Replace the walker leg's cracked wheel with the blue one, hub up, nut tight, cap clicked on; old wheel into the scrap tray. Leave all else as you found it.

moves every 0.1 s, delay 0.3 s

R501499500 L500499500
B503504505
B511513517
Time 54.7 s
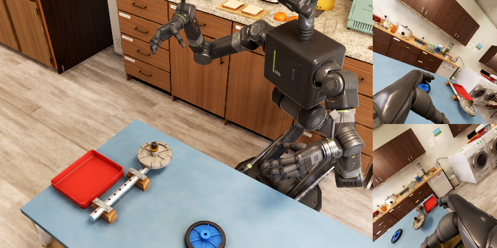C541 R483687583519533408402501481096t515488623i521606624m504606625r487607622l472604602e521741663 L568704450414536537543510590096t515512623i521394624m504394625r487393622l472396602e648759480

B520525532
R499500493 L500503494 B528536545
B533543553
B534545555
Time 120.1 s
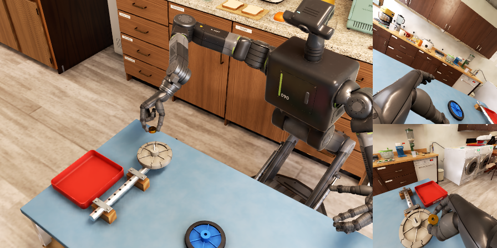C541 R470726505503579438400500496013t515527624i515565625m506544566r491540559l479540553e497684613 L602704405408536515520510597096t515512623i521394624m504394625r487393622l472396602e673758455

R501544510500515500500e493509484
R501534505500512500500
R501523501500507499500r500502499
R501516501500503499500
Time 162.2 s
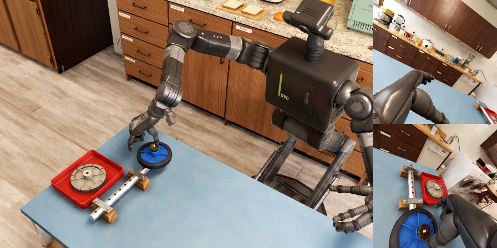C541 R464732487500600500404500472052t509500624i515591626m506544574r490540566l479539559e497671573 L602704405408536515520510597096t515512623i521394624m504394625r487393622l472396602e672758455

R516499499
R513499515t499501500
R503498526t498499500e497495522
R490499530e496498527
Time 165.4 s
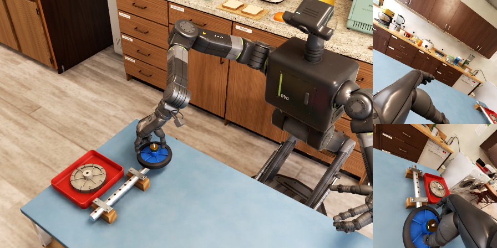C541 R470732486500600499404500472050t515502624i515591626m506544574r490540566l479539559e498670571 L602704406408536515520510597096t515512623i521394624m504394625r487393622l472396602e673759455

hold
R500498502
R500498504
hold
hold
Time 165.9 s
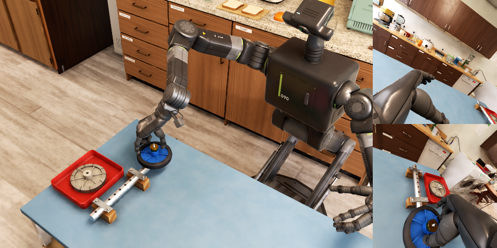C541 R470732485500600500404500472050t515502624i515591626m506544574r490540566l479539559e498670571 L602704405408536515520510597096t515512623i521394624m504394625r487393622l472396602e673759455

hold
R492499512
R484499521
R483499513
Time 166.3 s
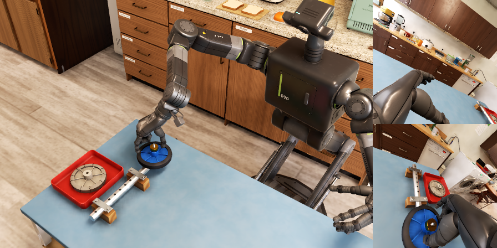C541 R470732486500600500404500472050t515502624i515591626m506544574r490540566l479539559e497670572 L602704405408536515520510597096t515512623i521394624m504394625r487393622l472396602e673759455

R488499498
R500499486
R510499481
R509498477
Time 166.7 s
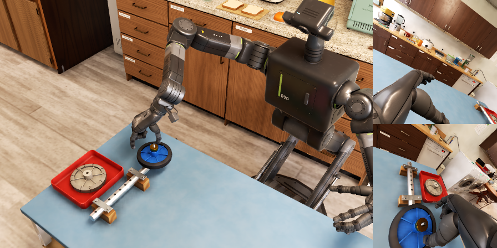C541 R465732491500600500404500472050t515502624i515591626m506544574r490540566l479539559e496671577 L602704405408536515520510597096t515512623i521394624m504394625r487393622l472396602e673759455

R504497475t507503501
R509498484t508507502
R516499498t506507501
R511498515t501502500
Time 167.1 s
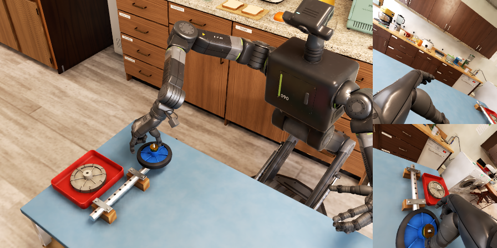C541 R466732484501600500404501472056t509497623i515591626m506544574r490540566l479539559e497671570 L602704405408536515520510597096t515512623i521394624m504394625r487393622l472396602e672759455

R502498524t499500500e498494520
R498499518e498498514
R499499506t498499500e499501503
hold
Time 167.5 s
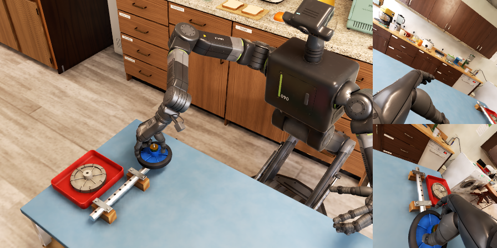C541 R471732482500600500404500472049t518504625i515591626m506544574r490540566l479539559e498670568 L602704405408536515520510598096t515512623i521394624m504394625r487393622l472396602e673759455

hold
hold
hold
R502499504496500499500t500504500i500496500
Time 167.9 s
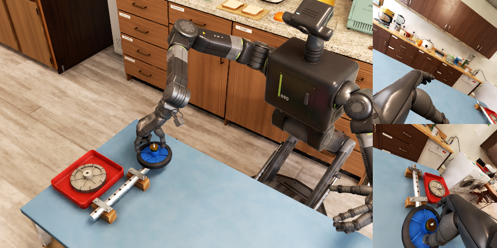C541 R470732486500600500404500472050t515503625i515591626m506544574r490540566l479539559e497670572 L602704405408536515520510597096t515512623i521394624m504394625r487393622l472396602e673759454

R505499506492499497500t500509500i500490500
R507499507489498496500t500510500i499489500
R507499507487498495500t500510500i500490500
R504500506485498494500t500509500i500489500
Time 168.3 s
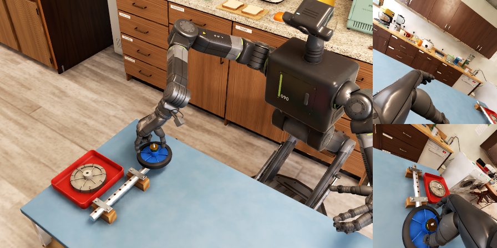C541 R470732486501600498404500472049t515503625i515591626m506544574r490540566l479539559e497670573 L602704405408536515520510597096t515512623i521394624m504394625r487393622l472396602e673759454

R502500504483498494500t500509500i500495500
R500500504482497494500t500498500
R500499504482497493500t500503499i500493499
R499500504482497493500t500501500i500498500
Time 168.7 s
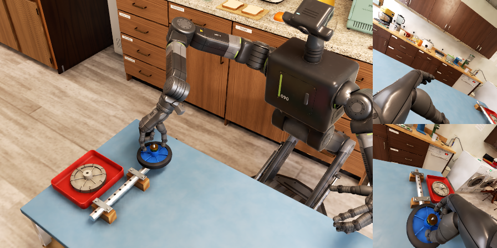C541 R473732488508598480405501469031t515515625i515577626m506544574r490540566l479539559e495673584 L602704405408536515520510597096t515512623i521394624m504394625r487393622l472396602e673759454

R499500503482497494500t500505499i500495499e501514525
R499501504482498494500t501512498i501491498m500500498r500500498l500500498
R500501503482498493500t500502500i500501500m500500501r500500501l500500501
R500501503483497493500m500500501r500500501l500500501
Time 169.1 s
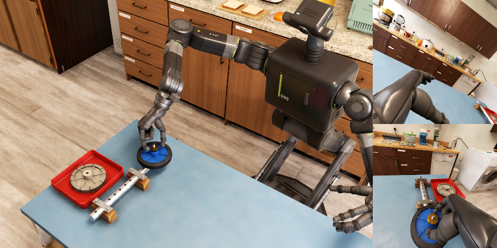C541 R473732488518588456406502465024t515519624i515571625m506544574r490540566l479539559e494681597 L602704405408536515520510597096t515512623i521394624m504394625r487393622l472396602e673759454

R500501503484497495500t499495501i499505501r500500501
R500500502488499496500
R500500501492499497500t500499500
R500499501
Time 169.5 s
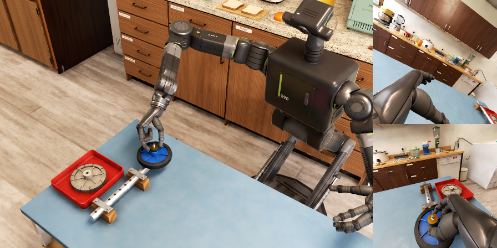C541 R473732488528572436408501461018t515524624i515570625m506544574r490540566l479539560e494688606 L602704405408536515520510597096t515512623i521394624m504394625r487393622l472396602e673759454

hold
R501499501499500500500
hold
hold
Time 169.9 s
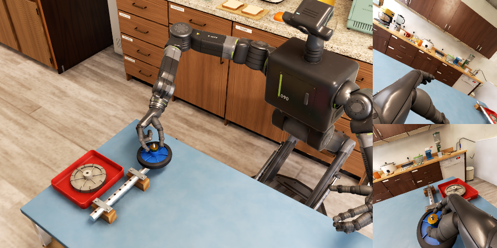C541 R473732489532562428409500459022t515521624i515573626m506544574r490540566l479539560e495691609 L602704405408536515520510597096t515512623i521394624m504394625r487393622l472396602e673759454

R500499500
Rt500503500i500496500
R500500499t500505500i500494500
R500500499i500494500
Rt500504500i500494500
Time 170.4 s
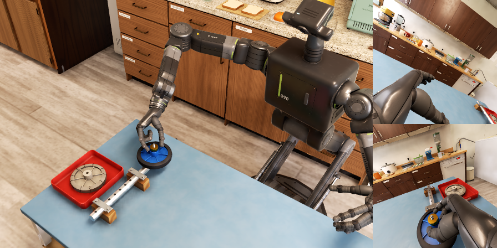C541 R473732489532561428409500459022t515521624i515573626m506544574r490540566l479539560e495691610 L602704405408536515520510597096t515512623i521394624m504394625r487393622l472396602e673759454

R501499500t500504500i500493500
Rt502521494i504478493m500500499r500500499l500500499
Rt505541481i508459478m500500497r500500497l500500497
Rt508554465i512448461l501500497
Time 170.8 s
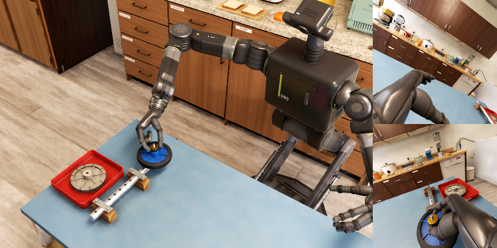C541 R473733488532561428409500459015t515525624i515567626m506544574r490540566l479539560e495692609 L602704405408536515520510597096t515512623i521394624m504394625r487393622l472396602e673759454

Rm500500497r500500497
Rt508554465i512448461m500500497r500500497l501501498
Rt508550467i513445461m500500497l501500498
Rt508548469m500500497r500500497l500500498
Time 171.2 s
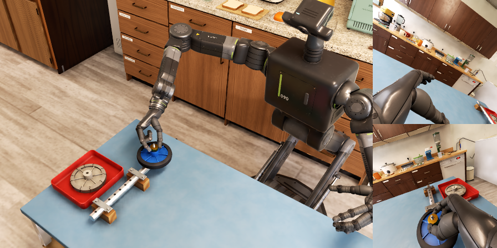C541 R473733488533561428409500459011t515529624i516566625m507544572r490540563l479539557e495692609 L602704405408536515520510597096t515512623i521394624m504394625r487393622l472396602e672759454

Rm500500497r500500497l500500498
R497499500500502500500
R498499501501508500500m500500497r500501497l500501498
R499499501500515500500
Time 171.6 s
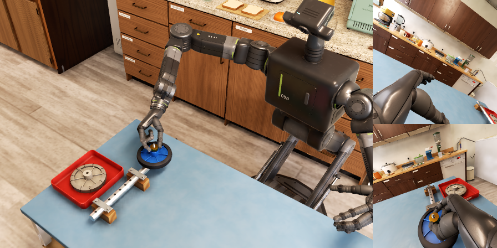C541 R474733488533561428409500459009t515533623i515569624m507544568r490540560l479540555e495692609 L602704405408536515520510597096t515512623i521394624m504394625r487393622l472396602e673759454

R499499501500519500500i514442461m500500497l500501498
R499499501500520500500
R498499501500520500500m500501498r499501499
R498499501500520500500
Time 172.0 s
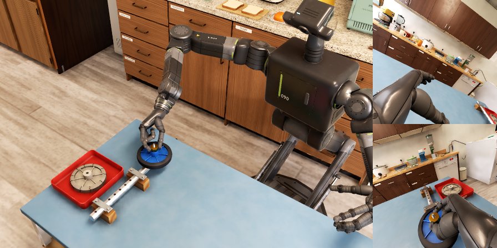C541 R474733488523562424404500472009t514533623i515570624m507544565r490541557l479541553e495694609 L602704405408536515520510597096t515512623i521394624m504394625r487393622l472396602e673759454

R498499502500521500500e495499481
R498499502500521501500t511545471i514441460r500502499l500501499
R498499502500521501500
R498500502500521501500
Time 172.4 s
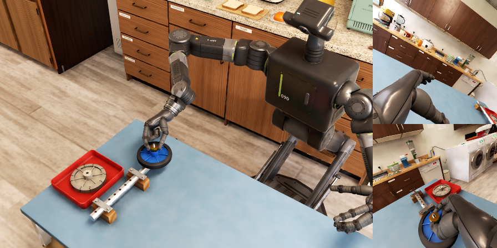C541 R475732488502562421400501499008t512535622i515571624m507545563r490541557l478541552e493697605 L602704405408536515520510597096t515512623i521394624m504394625r487393622l472396602e673759454

R498500502500521500500
R498500502500521500500
R498500503500521501500
R498500503501520501500t515543472
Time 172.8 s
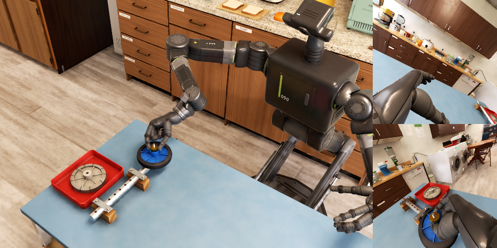C541 R475732487480561424403501526008t511535622i515572624m507545563r490543556l478542551e492696595 L602704405408536515520510597096t515512623i521394624m504394625r487393622l472396602e673759454

R497500504501514501500
hold
hold
hold
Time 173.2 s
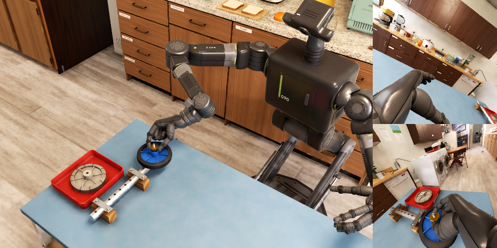C541 R475732487462562431413501549007t508537620i516574625m507545563r490543556l478542551e491697582 L602704405408536515520510598096t515512623i521394624m504394625r487393622l472396602e673759454

R493500502500495500500t511534482i510450476
R493500502500488500500t504513496i502481496
R493500502499490500500t500499500i500501500
Ri500504500
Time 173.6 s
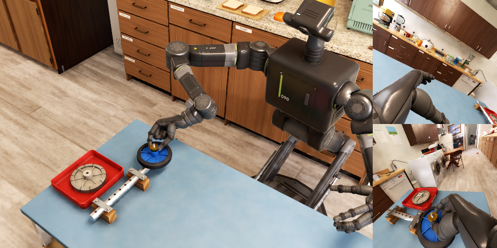C541 R475732488461562432414500550007t511536621i515572624m507545563r490543556l478542551e491697580 L602704405408536515520510597096t515512623i521394624m504394625r487393622l472396602e673759454

Rt499503498i500506500
Rt500502498i500504500
R498500501t501496500i500506501m500500502r500499501l500499501
Rt504481502i500512501m500499506r500499502
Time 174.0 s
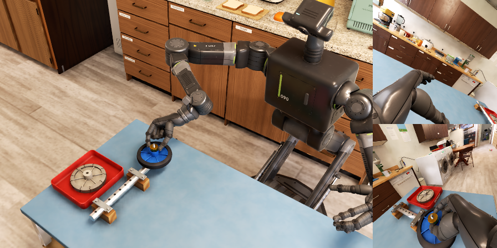C541 R474732488469561427408501540013t511531622i514572624m507545563r490543556l478542551e491697587 L602704405408536515520510597096t515512623i521394624m504394625r487393622l472396602e672759454

Rt505477502m500498507r500498506l501498505
Rt505482502m500499507r500499504l501499503
Rt502494501i501500500m500500506r500497504l501498506
Rt500501500i500498500r500499505
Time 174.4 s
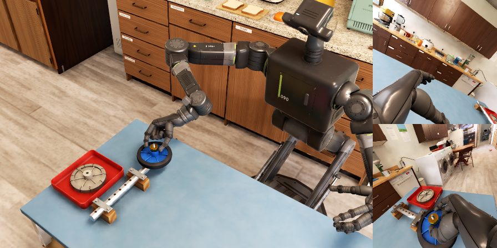C541 R474732488469561428409501540027t512521623i514582625m507544566r490542557l478541552e491697587 L602704405408536515520510597096t515512623i521394624m504394625r487393622l472396602e673759454

Ri500496500l500499504
R501499501t500502500
Rm500500501r500500502
Rr500500501
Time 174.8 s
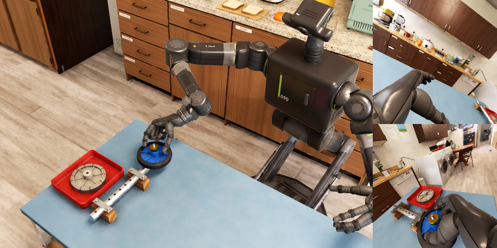C541 R474733488469561428409501541039t515510624i515584625m507543573r490540564l479539558e491697587 L602704405408536515520510597096t515512623i521394624m504394625r487393622l472396602e673759454

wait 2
R501489503t500498500i500502500
R502479506
R504473511e502484509
R505475517501500500500e502486515
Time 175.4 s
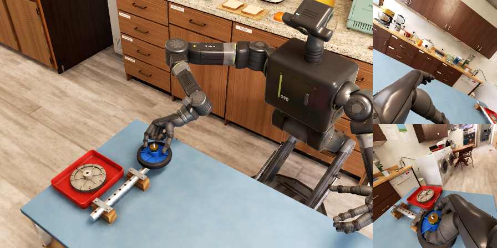C541 R474733488469561428409501541036t515511624i515582625m507543574r490540566l478539559e491697586 L602704405408536515520510597096t515512623i521394624m504394625r487393622l472396602e673759454

R505478525505500499500
R505485532508500497500
R507486539509500495500
R508486546511500495500
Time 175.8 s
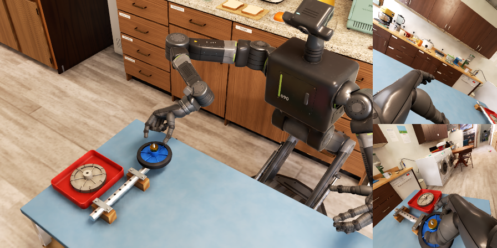C541 R475723492468562428409501541039t515510624i515584625m507543574r490540566l478539559e492692590 L602704405408536515520510597096t515512623i521394624m504394625r487393622l472396602e673759454

R508486546511500495500
R507488542510499496500
R505491532507499497500
R503494521505500498500
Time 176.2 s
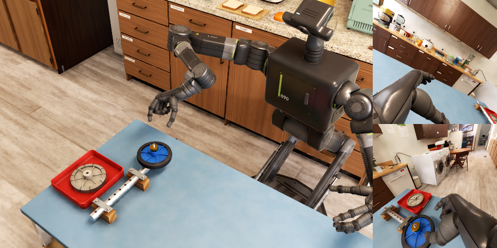C541 R478717508472572437409500541039t515510624i515584625m507543574r490540566l478539559e494688603 L602704405408536515520510597096t515512623i521394624m504394625r487393622l472396602e672759454

R502496510
R501499503501500499500
hold
hold
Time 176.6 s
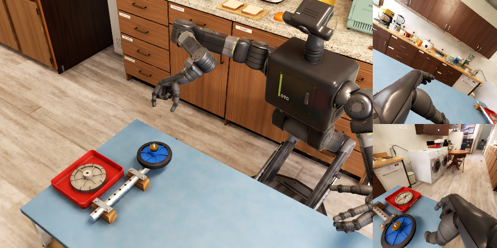C541 R480714523476580445408500540039t515510624i515584625m507543574r490540566l478539559e497688614 L602704405408536515520510597096t515512623i521394624m504394625r487393622l472396602e673759454

R500499500
hold
R500499500
R499499499
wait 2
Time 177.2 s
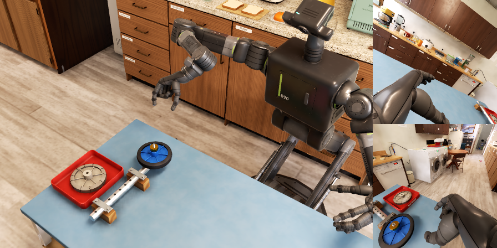C541 R481714524477581446408501540039t515510624i515584625m507543574r490540566l478539559e497688614 L602704405408536515520510597096t515512623i521394624m504394625r487393622l472396602e673759454

hold
Le494502500
Le482505500
Le474506499
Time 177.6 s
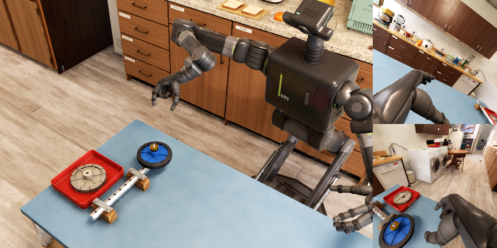C541 R480714523477581446408501540039t515510624i515584625m507543574r490540566l478539559e497688614 L602704405408536515520510597096t515512623i521394624m504394625r487393622l472396602e673759454

Le480504499
hold
hold
hold
